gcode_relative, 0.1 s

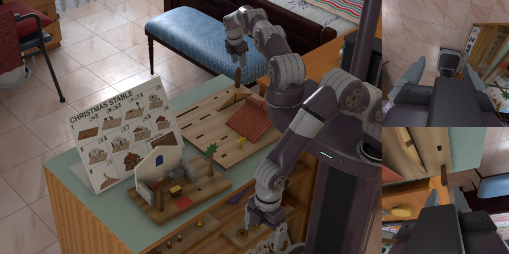R -248 -690 147, -25 1 -97, -3 -100 0, 40. L 509 144 294, 0 0 -100, 0 -100 0, 94. Base. Camera 1380 829 1523, -52 -59 -62, -75 66 0

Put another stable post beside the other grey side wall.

T1 G91 G1 X0.0 Y0.5 Z-9.0
